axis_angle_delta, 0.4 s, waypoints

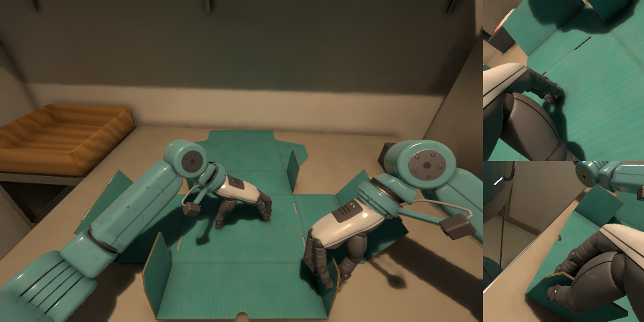R 372 -147 78, -32 0 -95, 3 100 -1, 0, tips 15 38 124, 21 51 125, 3 52 126. L 546 -6 15, 2 -3 -100, -21 98 -4, 96, tips 15 15 122, 21 -105 124, 4 -105 125. Base. Head 0 36. Camera 180 0 451, 81 0 -58, 0 -100 0

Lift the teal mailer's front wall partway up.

right position: 5.0 0.3 2.4; rotation: 0.01 -1.00 0.03 5.8; thumb: 0.1 1.2 -0.4; index: -0.1 -0.7 -0.3; middle: 0.1 -0.6 -0.3
left position: -0.2 0.5 -1.7; rotation: 0.78 0.62 -0.02 2.2; gripper: 8.7; thumb: -0.1 -0.7 0.2; index: 0.0 0.0 0.0; middle: 0.2 1.8 0.2
base: 0.0 0.0 -0.1
head: 0.0 0.1
